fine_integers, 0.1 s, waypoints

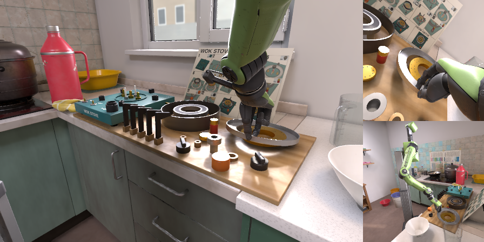R 262 -505 863, 0 -1 -100, 75 -66 1, 0, tips 16 40 125, 28 52 125, 7 53 125, -10 41 57. Base. Camera -251 -325 1097, 94 0 -35, 0 -100 -2
26191,-50494,86265,28540,12941,-44,0,1593,4021,12464,2837,5186,12451,686,5346,12549,-972,4080,5744,0,0,0

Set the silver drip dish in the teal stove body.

27571,-51735,91387,28651,12897,-59,0,2072,7890,10264,1930,3634,11665,450,3530,11396,-970,4069,5747,-2,0,0
